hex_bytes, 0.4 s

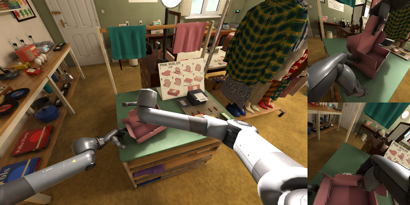R -81 488 450, -14 99 0, -10 -2 99, 0, tips 7 40 121, 24 47 122, 6 58 126, -14 67 121. L -158 609 335, 73 68 -2, -4 1 -100, 49, tips 17 -7 124, 29 -103 123, 6 -44 75, -13 -40 67. Base. Head -6 43. Camera 1455, 0 68 73, 100 0 0

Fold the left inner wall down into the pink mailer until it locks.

80F806804800800800FFF8008008008008008008008008008037EB7FB7068D06678008008007E78008008007E98AF839800800800800800800801800804800800
